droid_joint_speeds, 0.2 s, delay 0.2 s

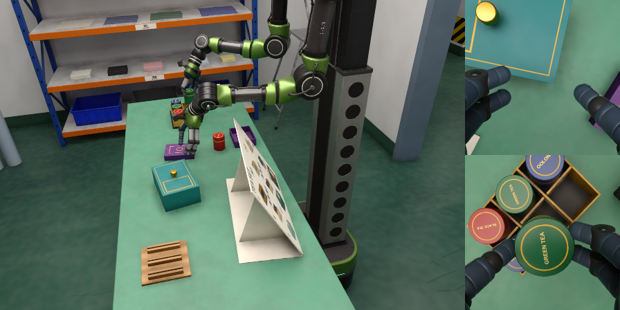R joints 30 -6 100 37 -72 90, 473 -391 153, 21 -22 -95, -67 -75 2, 44, tips 0 -30 144, 12 31 146, -12 31 146. L joints -12 -1 91 31 -56 101, 546 99 139, 36 11 -93, 29 -96 0, 57, tips 0 38 146, 12 -36 146, -12 -36 146. Torso joints 819. Base. Camera 591 1314 867, -15 -82 -54, -98 21 -5

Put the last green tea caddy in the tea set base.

[0.00, 0.00, -0.01, 0.00, 0.00, 0.00, 0.77, 0.000, 0.000, 0.000, 0.000, 0.000, 0.000, 0.000, 0.000, 0.000, 0.00, 0.00, -0.01, 0.00, 0.00, 0.00, 0.55, 0.000, 0.000, 0.000, 0.000, 0.000, 0.000, 0.000, 0.000, 0.000, 0.000, 0.000, 0.000, 0.00]
